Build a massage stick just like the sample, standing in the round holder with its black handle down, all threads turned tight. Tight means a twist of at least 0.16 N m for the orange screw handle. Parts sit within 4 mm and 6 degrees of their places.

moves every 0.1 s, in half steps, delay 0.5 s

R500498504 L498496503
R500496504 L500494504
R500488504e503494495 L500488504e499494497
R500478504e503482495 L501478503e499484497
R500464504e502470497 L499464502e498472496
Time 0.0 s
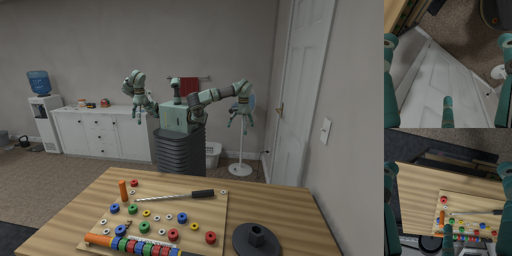C520 R422587532500600500585500447142t500418647i571541647m429541647e391549592 L571603518500600500415500552142t500582647i571459647m429459647e504561520

R498454503e502458497 L499452502e498460496
R498442503e505448496 L498440503e498450499
R498432503e511440497 L500430504e499440502
R500430504e511440497 L500430504e499440502
R500434504e509442496 L500434504e500442500
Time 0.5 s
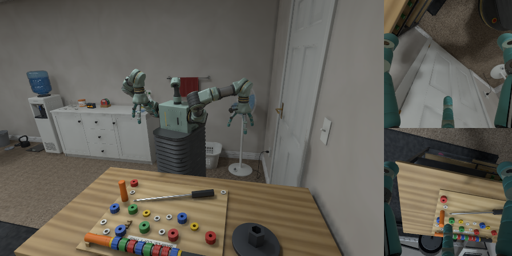C520 R422584532500600500585500447142t500418647i571541647m429541647e391547592 L571601518500600500415500552142t500582647i571459647m429459647e504559520

R500440504e505446496 L500438504e498446499
R501442503e505446496 L499440502e498446499
R500440504e505446496 L499438502e498446499
R500442504e503446495 L499440502e499448497
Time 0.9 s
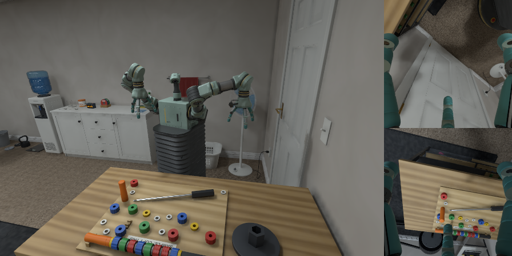C520 R422575532500600500585500447142t500418647i571541647m429541647e392538592 L571591518500600500415500552142t500582647i571459647m429459647e504550521

R500440504e503446495 L500438504e499446497
R500442504e501446494 L500440504e498448496
R498440503e503444495 L500438504e498446496
R500440504e503444495 L498440503e498446496
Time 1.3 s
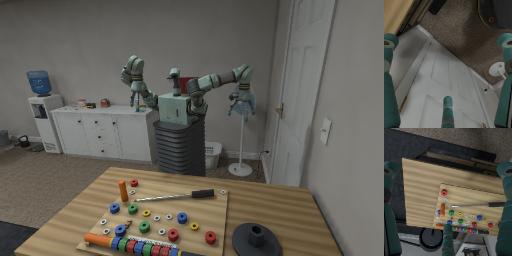C520 R422567532500600500585500447142t500418647i571541647m429541647e392531592 L571583518500600500415500552142t500582647i571459647m429459647e504543521

R498438503e503444495 L498438503e498446496
R500438504e503442495 L498438503e498444496
R500438504e503442495 L500436504e499442497
R500438504e503442495 L500436504e499442497
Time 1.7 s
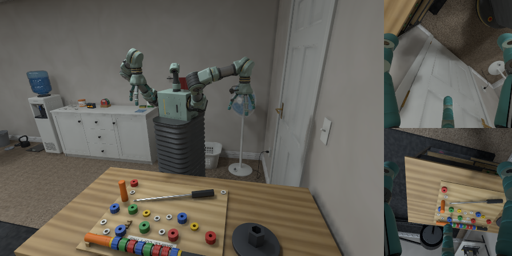C520 R422557532500600500585500447142t500418647i571541647m429541647e392520592 L571573518500600500415500552142t500582647i571459647m429459647e504531521

R500438504e503442495 L500438504e499444497
R500438504e503442495 L500438504e499444497
R500438504e503442495 L498438503e498444496
R498438503e503442495 L499436502e498444496
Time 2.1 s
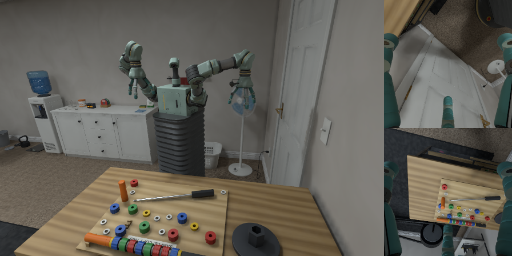C520 R422547532500600500585500447142t500418647i571541647m429541647e392511592 L571563518500600500415500552142t500582647i571459647m429459647e504522521

R500438504e503442495 L498436503e498444496
R498438503e503444495 L500438504e498444496
R499444506e499446495 L500442504e499448495
R499452506e494450494 L500450504e498454492
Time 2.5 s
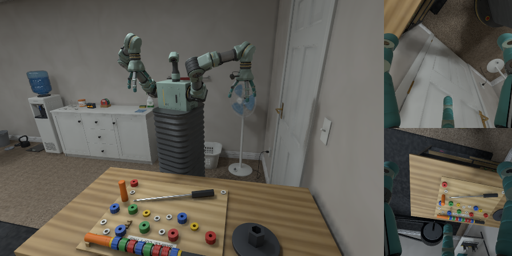C520 R422539532500600500585500447142t500418647i571541647m429541647e392504592 L571555518500600500415500552142t500582647i571459647m429459647e504515521

R499464506e494462494 L500462504e498466492
R500476504e497476494 L498474503e497478494
hold
hold
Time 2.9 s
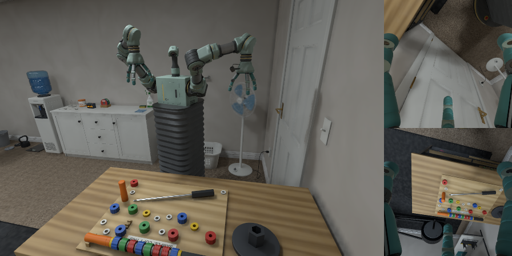C520 R422529532500600500585500447142t500418647i571541647m429541647e392492592 L571545518500600500415500552142t500582647i571459647m429459647e504503521

hold
hold
L500494504
hold
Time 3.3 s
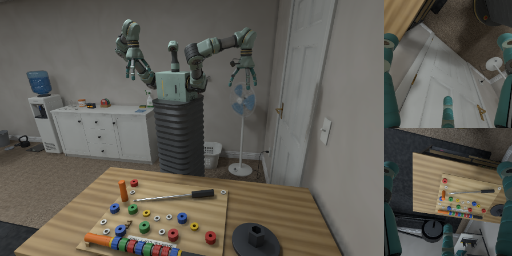C520 R422524532500600500585500447142t500418647i571541647m429541647e391487592 L571540518500600500415500552142t500582647i571459647m429459647e504498520

hold
B501501504
B504502510
B507504520
B511505529
B514507538
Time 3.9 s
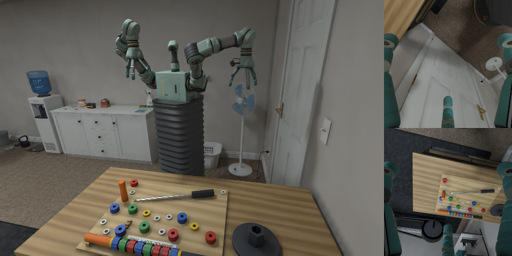C520 R422524532500600500585500447142t500418647i571541647m429541647e391487592 L571540518500600500415500552142t500582647i571459647m429459647e503498520

B517509545
B519511553
R500496504 B521512560
B524514567
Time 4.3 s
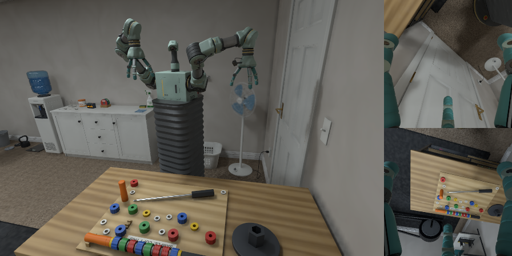C520 R426524529500600500587500450142t500418647i571541647m429541647e392487588 L575540520500600500413500549142t500582647i571459647m429459647e506498520

B526515573
B528516578
B529517583
B530519586
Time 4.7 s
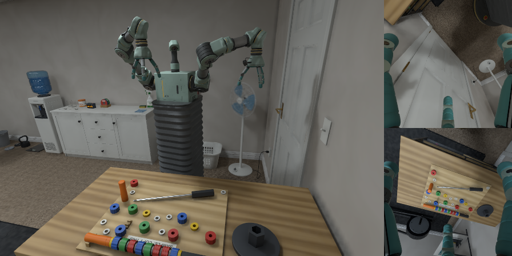C520 R439524516500600501592500462142t500418647i571541647m429541647e398487572 L588540525500600500407500538142t500582647i571459647m429459647e519498517

B531519589
B532519590
B532519591
B532520591
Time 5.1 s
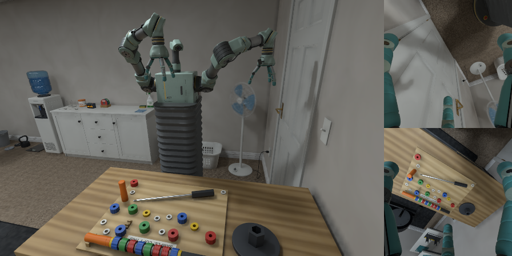C520 R468524498500600501599500484142t500418647i571541647m429541647e416487541 L610540542500600500401500515142t500582647i571459647m429459647e548498518

B532519590
B531519588
B530518586
B529517582
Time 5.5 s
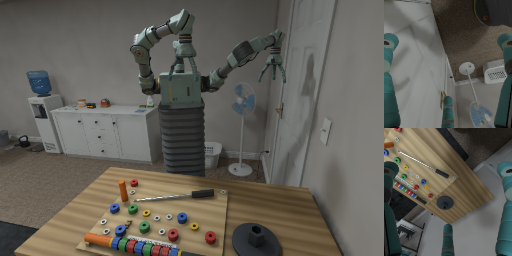C520 R498524487500600501600500506142t500418647i571541647m429541647e434487521 L627540561500600500400500494142t500582647i571459647m429459647e568498523

B528516577
B526515572
L495496501 B523514566
B521512560
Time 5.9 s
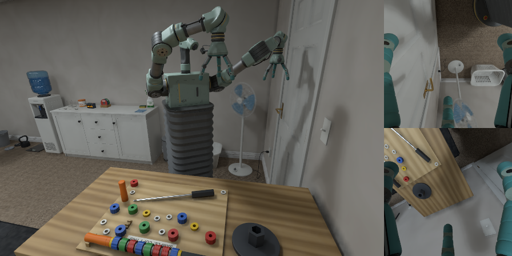C520 R533524483500600501595500530142t500418647i571541647m429541647e464486501 L641540586500600500405500470142t500582647i571459647m429459647e593498536

B518510552
B516508544
B513507536
B510506527
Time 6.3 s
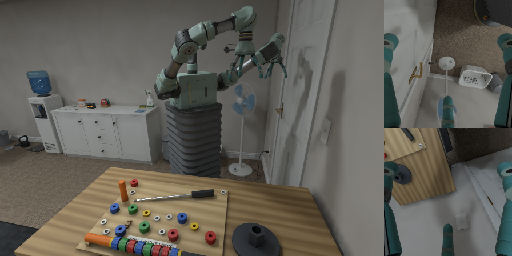C520 R567524488500600500586500551142t500418647i571541647m429541647e499486487 L648540613500600500414500448142t500582647i571459647m429459647e614498555

B507504518
B503501509
hold
hold
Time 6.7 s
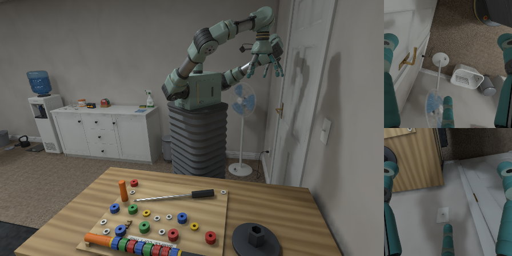C520 R583524493499600500579500561142t500418647i571541647m429541647e513486485 L649540627500600500421500439142t500582647i571459647m429459647e622498564

hold
hold
hold
R482518492500496500500t500502500i499499500m501499500
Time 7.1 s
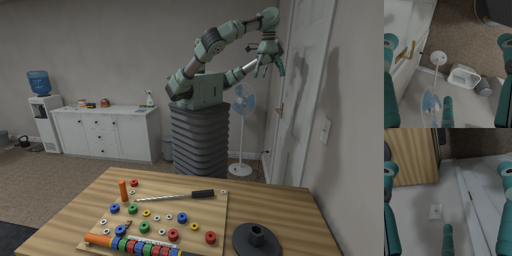C520 R589524496499600500576500565142t500418647i571541647m429541647e522486484 L649540632500600500424500435142t500582647i571459647m429459647e625498569

R460540481500490500500t500510500i492495500m508495500
R430566469501484498500t500512500i490494500m510494500
R410586459501480498500t500510500i491495500m509495500
R400598453501478498500t500507499i491495499m509495499
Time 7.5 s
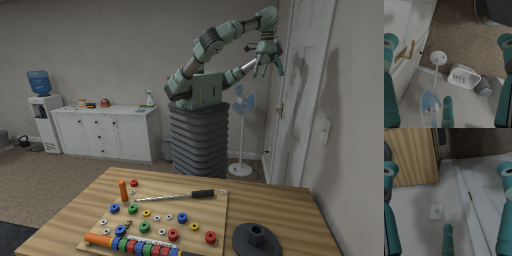C520 R588524495500600500576500565142t500418647i571541647m429541647e522486484 L648540632500600500424500435142t500582647i571459647m429459647e625498569

R396604451498478499500t500506500i491495500m509495500
R398606452498476499500t500505500i491495500m510495500
R399606455500476500500t500506500i490494500m510494500
R401606456500476500500t500507500i490494500m510494500
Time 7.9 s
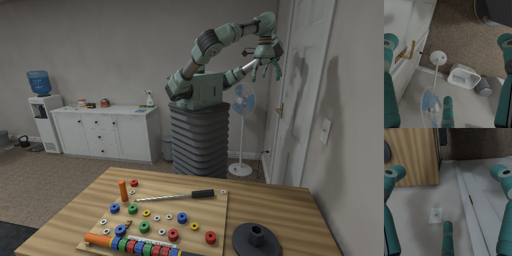C520 R583530493500600500573500568126t500429647i562535647m438535647e518489478 L649540632500600500424500435142t500582647i571459647m429459647e625498569

R399606455500476500500t500508500i490494500m510494500
R396606451500476500500t500508500i490494500m510494500
R396604451500476500500t500508500i490494500m510494500
R396604451500476500500t500508500i489494500m510494500
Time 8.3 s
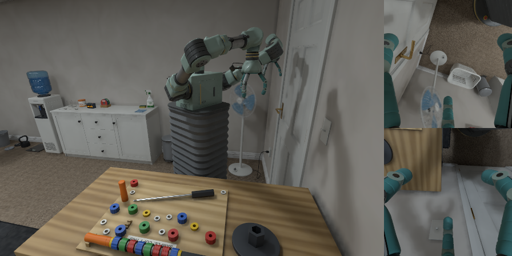C520 R568547485501600500564500577105t500437647i551529647m449529647e504498461 L648540632500600500424500435142t500582647i571459647m429459647e625498569

R398606452500476500500t500510500i489494500m511494500
R398606452500478500500t500512500i489494500m511494500
R398606452500478500500t500512500i490494500m510494500
R400604453498478499500t500512500i495497500m505497500
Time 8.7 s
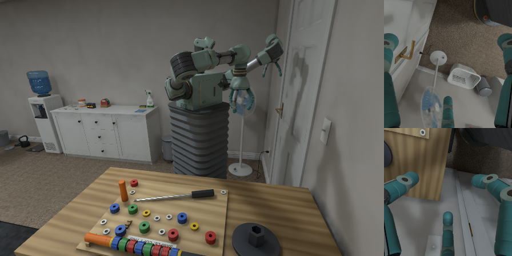C520 R553563478501600500554500584079t500447647i539522647m462522647e490509450 L649540632500600500424500435142t500582647i571459647m429459647e625498569

R400606453498476499500t500513500i496498500m504498500
R398606452498476499500t500502499i496498498m504498498
R398606452500476500500t500509497i486492494m514492494
R398604452500476500500t500502499i498499499m502499499
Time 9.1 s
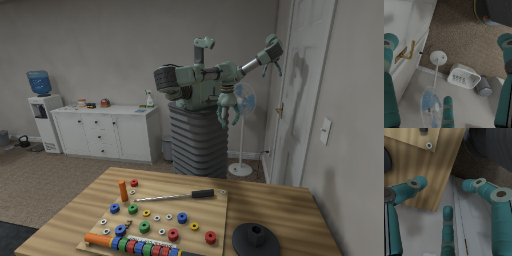C520 R535582469501600500541499591047t500462647i524514647m476514647e469524443 L648540632500600500424500435142t500582647i571459647m429459647e625498569

R400604453500476500500t500510497i491495496m509495496
R400606453498476499500t500499502i507504503m493504503
R400606453498476499500t500501500i500500501m500500501
R400606453498476499500t500498502i507504503m493504503
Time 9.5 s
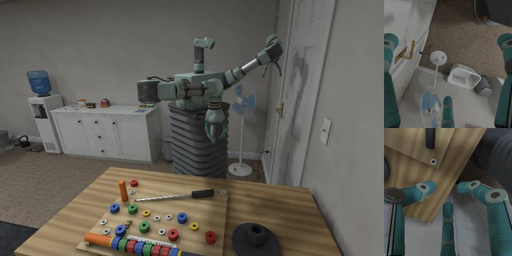C520 R522597462502600500531499595034t500471646i520511646m480511646e456532443 L648540632500600500424500435142t500582647i571459647m429459647e625498569

R400606453498476499500
R405610456498476499500
R415612460498476499500
R435604472498478499500e475522515
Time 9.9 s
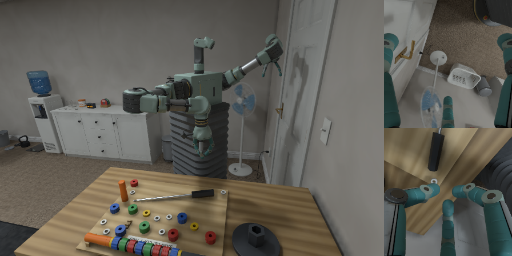C520 R507614455502600501518499598024t500477645i515509645m485509645e438542447 L648540632500600500424500435142t500582647i571459647m429459647e625498569

R457588482498480499500e499516502 L499498502
R479558492
hold
R497508501
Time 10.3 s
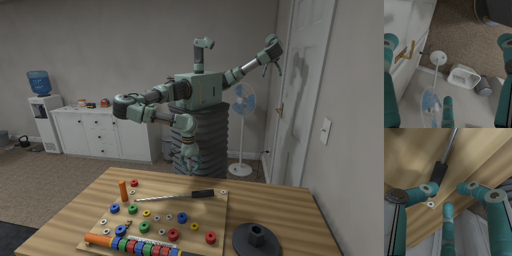C520 R490633447503600501504499600031t500476647i520512646m480512646e423550455 L648540632500600500424500435142t500582647i571459647m429459647e625498569

hold
hold
hold
hold
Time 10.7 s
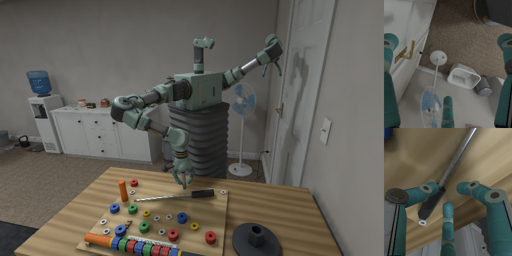C520 R485644444503600501495500600031t500476647i520512646m480512646e422552456 L648540632500600500424500435142t500582647i571459647m429459647e625498569

R501496503
R501494503
hold
hold
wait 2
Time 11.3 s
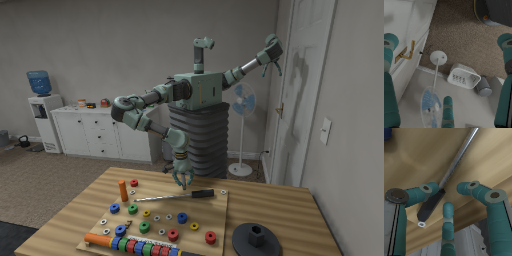C520 R485645444503600500495500600031t500476647i520512646m480512646e422552455 L648540632500600500424500435142t500582647i571459647m429459647e625498569

R500518504
R500538504500498500500
R500554507
R501558505
R501550505
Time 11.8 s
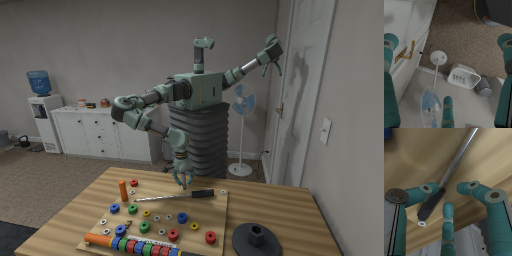C520 R485645444503600500495500600031t500476647i520512646m480512646e422552455 L648540632500600500424500435142t500582647i571459647m429459647e625498569

R500542504
R500534504
R499530502t500504500i497498500m503498500
R502520501t500505500i496498500m504498500
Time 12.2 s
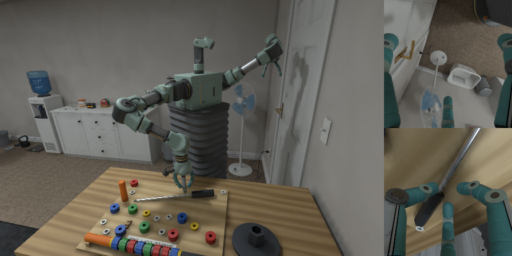C520 R485650445503600500494500600031t500476647i520512646m480512646e424554454 L648540632500600500424500435142t500582647i571459647m429459647e625498569

Rt500505500i496498500m504498500
R504502500t500505500i496498500m504498500
R504498500t500499500i496498500m504497500
R504496500t500499500i496497500m504497500
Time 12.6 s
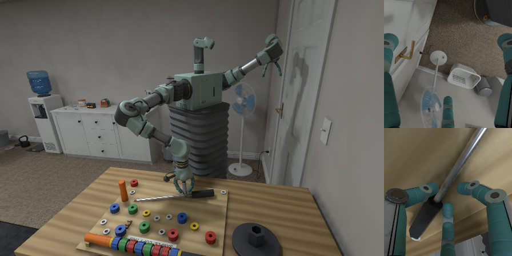C520 R485657445503600500494500600031t500476647i520512646m480512646e427557453 L648540632500600500424500435142t500582647i571459647m429459647e625498569

R504496500t500498500i496497500m504497500
Ri496497500m505497500
Ri495497500m505497500
Ri495497500m505497500
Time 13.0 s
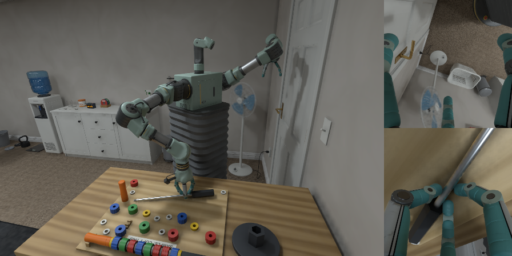C520 R486660445503600500494500600020t500482647i516509647m485509647e428558452 L648540632500600500424500435142t500582647i571459647m429459647e625498569

Ri495497500m505497500
Ri499499499m506496499
Rt500511495i489493492m511493492
Rt500521490i478487482m521487482
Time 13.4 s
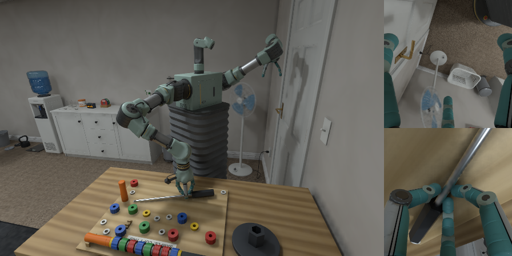C520 R487660445503600500494500600014t500480647i511506647m490506647e429558452 L648540632500600500424500435142t500582647i571459647m429459647e625498569

Rt500526485i471483474m528483473
R498490503t500525486i472484476m527484475
R498478503
R501456503
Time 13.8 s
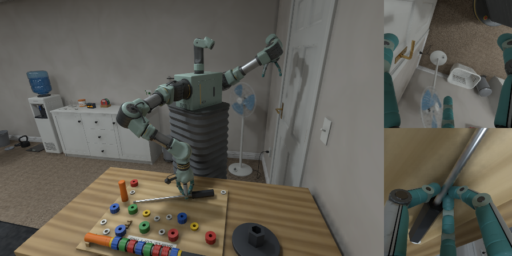C520 R487659445503600500494500600009t500479647i508504647m494504648e429558452 L648540632500600500424500435142t500582647i571459647m429459647e625498569

R503434499501502498500
R509412492505508496500
R519400479509520492500
R531404467517530487500
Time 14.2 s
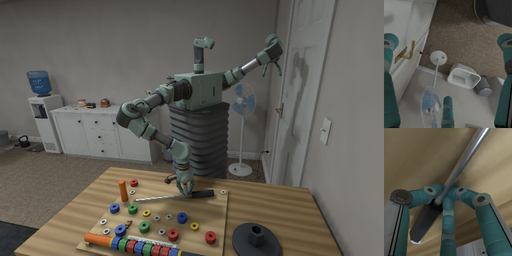C520 R487659445503600500494500600004t500482646i505503645m495503645e428558452 L648540632500600500424500435142t500582647i571459647m429459647e625498569

R540422459521538484500
R546440453524542482500e516482488
R547454451524544482500
R548458449526546483500
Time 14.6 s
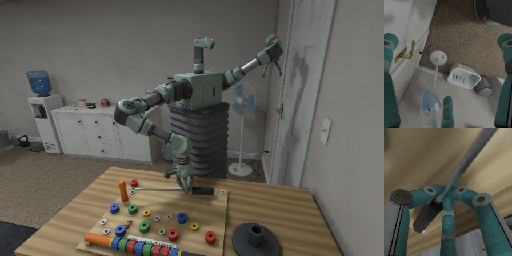C520 R487650444504600501496499600004t500482646i506503645m496503645e426555453 L648540632500600500424500435142t500582647i571459647m429459647e625498569

R547460451526546483500
R547458451528544484500
R546458453529544487500
R545458454529542487500
